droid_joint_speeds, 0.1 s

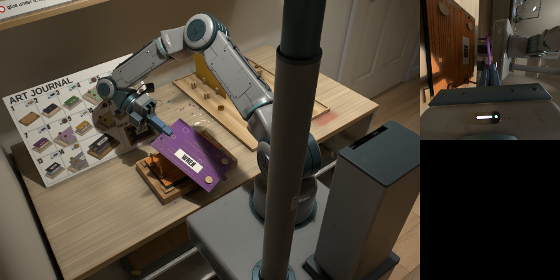R joints 9 64 47 83 -23 115 -63, 438 113 158, -84 -34 -42, -39 -15 91, 1. Torso joints 555. Base. Camera -352 448 863, 64 -39 -66, -56 -83 -5

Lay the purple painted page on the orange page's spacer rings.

[-0.10, -0.04, -0.16, 0.01, 0.00, -0.01, -0.15, 1.00, 0.002, 0.000, 0.000, 0.00]
